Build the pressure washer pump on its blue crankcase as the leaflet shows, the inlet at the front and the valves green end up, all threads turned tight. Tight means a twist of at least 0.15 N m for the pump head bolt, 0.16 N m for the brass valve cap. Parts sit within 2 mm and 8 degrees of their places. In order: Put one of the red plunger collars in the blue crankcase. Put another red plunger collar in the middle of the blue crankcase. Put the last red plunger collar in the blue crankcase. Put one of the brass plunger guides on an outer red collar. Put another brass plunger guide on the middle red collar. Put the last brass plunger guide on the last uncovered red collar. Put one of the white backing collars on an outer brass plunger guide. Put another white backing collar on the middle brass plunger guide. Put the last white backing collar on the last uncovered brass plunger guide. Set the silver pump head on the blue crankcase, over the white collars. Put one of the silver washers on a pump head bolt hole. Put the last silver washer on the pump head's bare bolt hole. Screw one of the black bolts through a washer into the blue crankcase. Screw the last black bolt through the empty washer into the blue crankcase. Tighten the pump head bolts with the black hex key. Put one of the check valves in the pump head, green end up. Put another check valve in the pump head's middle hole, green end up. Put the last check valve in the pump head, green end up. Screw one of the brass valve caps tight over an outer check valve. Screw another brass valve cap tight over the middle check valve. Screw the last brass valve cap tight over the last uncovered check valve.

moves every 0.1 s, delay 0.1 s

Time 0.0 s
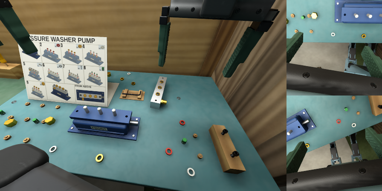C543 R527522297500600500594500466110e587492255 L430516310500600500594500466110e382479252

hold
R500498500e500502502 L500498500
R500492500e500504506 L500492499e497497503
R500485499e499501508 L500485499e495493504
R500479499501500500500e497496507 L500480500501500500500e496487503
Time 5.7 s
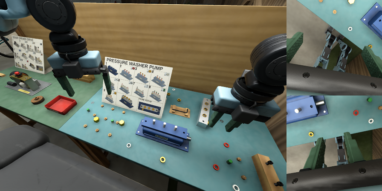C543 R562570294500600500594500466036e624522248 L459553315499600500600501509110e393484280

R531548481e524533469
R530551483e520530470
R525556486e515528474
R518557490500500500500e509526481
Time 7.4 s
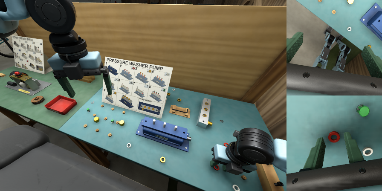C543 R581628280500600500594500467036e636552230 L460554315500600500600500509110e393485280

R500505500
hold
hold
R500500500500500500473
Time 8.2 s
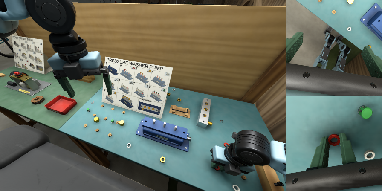C543 R582631280500600500594500467021e635553230 L460554315500600500600500509110e393485280

hold
R499493500
R498484501
R493471505e500485505
R486462509500500500500e496481514
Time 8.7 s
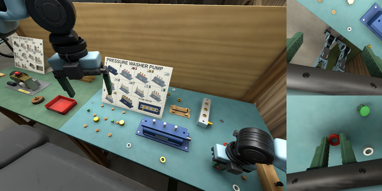C543 R581626281500600500594500467021e636552230 L460554315500600500600500509110e393485280

R474461516501500500500
R463467522
R457471527
R455475528
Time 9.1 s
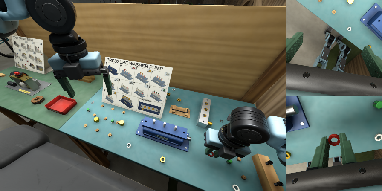C543 R568610289500600501594500467021e631545241 L460554315500600500600500509110e393485280

R455477529e465487543
R454477529
R454480529
R453484530
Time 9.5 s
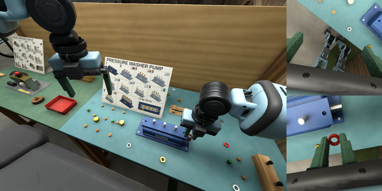C543 R550600300500600501594500466021e616540260 L460554315500600500600500509110e393485280

R453490531
R453498531e452498527
R456506530500500500500e452502523
R461511527e456506517
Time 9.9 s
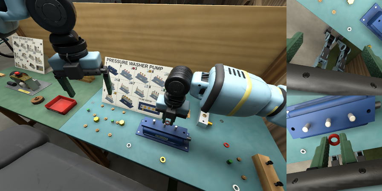C543 R527596315500600500594500466021e595539274 L460554315500600500600500509110e393485280

R472511519500500501500e468507511
R484506512
R494504505
hold
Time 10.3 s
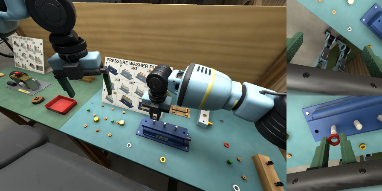C543 R516600322500600500594500466021e580541279 L460554315500600500600500509110e393485280

hold
hold
R501506501
R502510502
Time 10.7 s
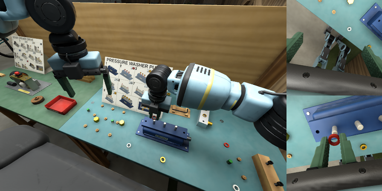C543 R516600323500600500594500466021e580541279 L460554315500600500600500509110e393485280

R502510501
R501508501
R500508500
R500509500
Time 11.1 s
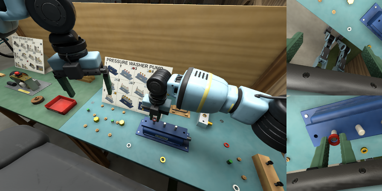C543 R517604323500600500594500466021e580543279 L460554315500600500600500509110e393485280

R500512500
R500515501
R500514501
R501512500500500500512
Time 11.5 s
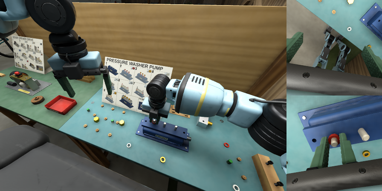C543 R516610323500600500594500466021e579546279 L460554315500600500600500509110e393485280

R501507500
hold
hold
R499500500
hold
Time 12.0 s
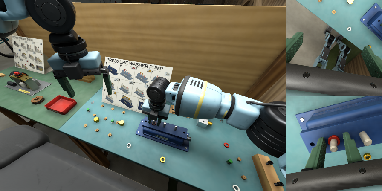C543 R517612323500600500594500466033e579548279 L460554315500600500600500509110e393485280

hold
hold
R500492500
R501482500
R504474500e504482500
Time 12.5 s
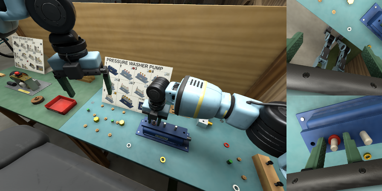C543 R516611323500600500594500466033e579548279 L460554315500600500600500509110e393485280

R509471499500500499503
R527475498501500499500
R546483497
R559491496501501500500
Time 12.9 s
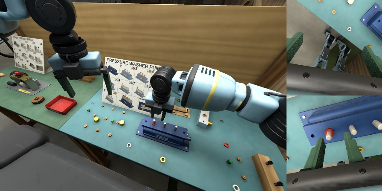C543 R520601323500600500594500467036e585541278 L460554315500600500600500509110e393485280

R564497494501501500500e550496475
R563503491501500500500e548498472
R562508489501500499500e544502469
R561513487e541506467 L500500500
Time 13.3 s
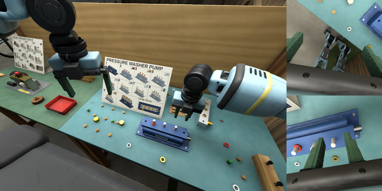C543 R549598320500600503594501466036e606539267 L460554315500600500600500509110e393485280

R560515486e537506465
R560520483e534509464
R559518483e530507463
R558521482499500500500e526508464
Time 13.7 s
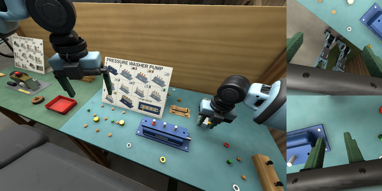C543 R576604314501600503594500466036e623542252 L460554315500600500600500509110e393485280

R556522484499500500500e521508466
R549530485498500500500e515511473
R539533489498499501500
R523530493
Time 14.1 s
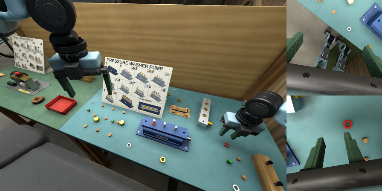C543 R601615306500600501594500466036e633546237 L460554315500600500600500509110e393485280

R509521497
R502511499
hold
hold
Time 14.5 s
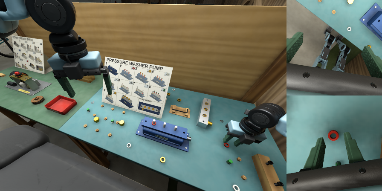C543 R607625304500600500594500467036e634550234 L460554315500600500600500509110e393485280

R498505499
R497510498
R498512499
R499511500
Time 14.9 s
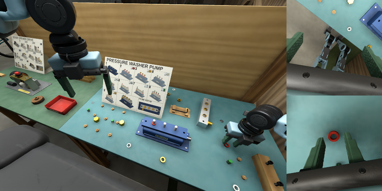C543 R606627303500600500594500467036e634551234 L460554315500600500600500509110e393485280

R500508500
R500505500
hold
hold
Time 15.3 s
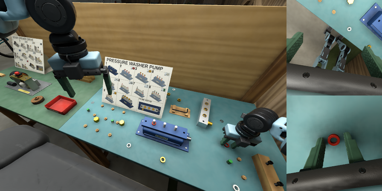C543 R606631303500600500594500467036e633553235 L460554315500600500600500509110e393485280

R499500500500500500474
hold
R500500500
hold
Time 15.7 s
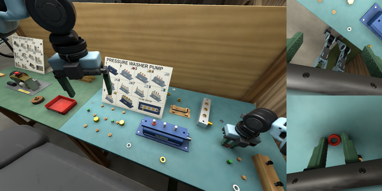C543 R606631303500600500594500467022e633553235 L460554315500600500600500509110e393485280

hold
hold
R500493500
R498484501
R490472502e500486503
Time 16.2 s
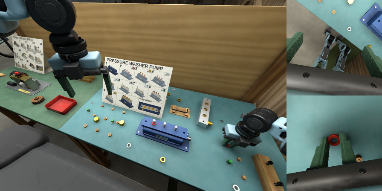C543 R606631303500600500594500467021e633553235 L460554315500600500600500509110e393485280

R481464503499500500500e498482508
R467463506
R456468508
R450472510499500500500
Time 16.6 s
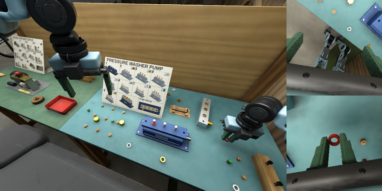C543 R597616305500600500594500467021e632547238 L460554315500600500600500509110e393485280

R448475510
R447477510e477488531
R448477510500499500500e474486532
R448479510e471489531
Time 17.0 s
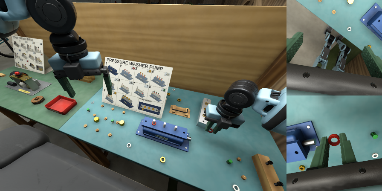C543 R575604310500600499594500467021e624542251 L460554315500600500600500509110e393485280

R446482510e468492531
R445488511e464494530
R444498511e461500529
R448505511501501500500e461503525
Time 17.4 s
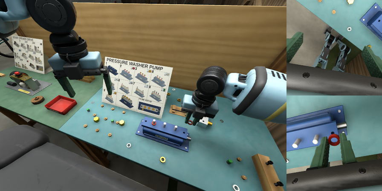C543 R551597314500600499594499467021e609538265 L460554315500600500600500509110e393485280

R454511508e465506520
R468509506
R481506504
R492502502
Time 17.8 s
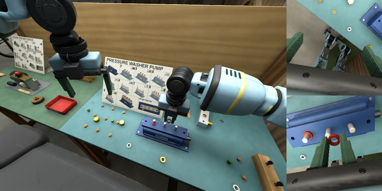C543 R531600318501600499594499466021e594540274 L460554315500600500600500509110e393485280

hold
hold
R500505500
R499509500
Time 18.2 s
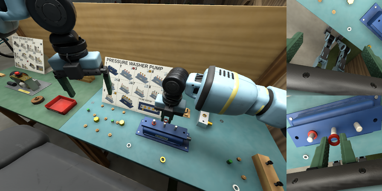C543 R529600319500600500594500466021e592541275 L460554315500600500600500509110e393485280

R499510500
R500508500
R500508500
R500509500
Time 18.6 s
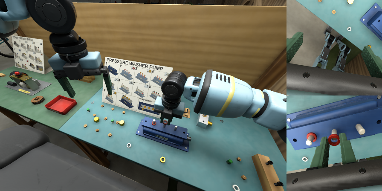C543 R529604319500600500594500466021e592543275 L460554315500600500600500509110e393485280

R500512500
R500515500
R500514500
R500512500501500500511
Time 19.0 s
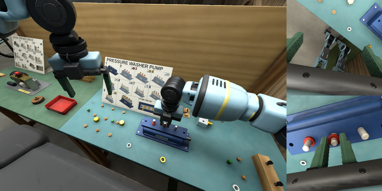C543 R529609319500600499594500466021e591546275 L460554315500600500600500509110e393485280

R500507500
hold
hold
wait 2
R500492500
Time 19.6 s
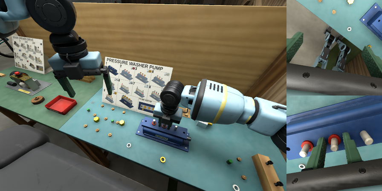C543 R529613319500600500594500466032e591548275 L460554315500600500600500509110e393485280

R500482500
R501471500498502501500e502483500
R501465501496505502540e500480501
R502460505490515505540
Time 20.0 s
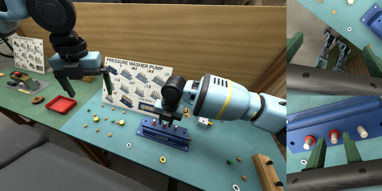C543 R529605319500600499594500465032e592544275 L460554315500600500600500509110e393485280

R503457510484526509540
R506460519482532513540
R509465527482534516540
R510469532484536518528
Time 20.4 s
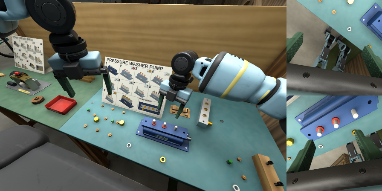C543 R530587324483597482576501435082e590538276 L460554315500600500600500509110e393485280

R510470536487536520500
R512469540491537521500e503499499
R513468544494538521500e507498497
R515467548498538520500e510499496
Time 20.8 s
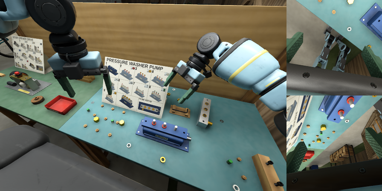C543 R534575337450584480536500407110e589539276 L460554315500600500600500509110e393485280

R517468552501539519500e513501495
R518467558504539518500e511499495
R519470560505539516500
R517475555506535512500
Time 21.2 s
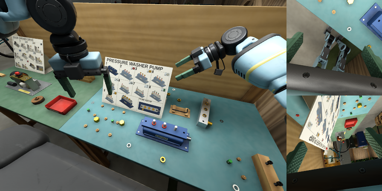C543 R542561359425564517478500402110e593538275 L460554315500600500600500509110e393485280

R514479547506529508500
R509486533505519505500
R505492520504512502500
R503496510502506501500
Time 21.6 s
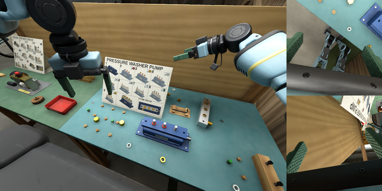C543 R549550382434549557434499425110e592537275 L460554315500600500600500509110e393485280

R501499503501502500500
hold
hold
hold
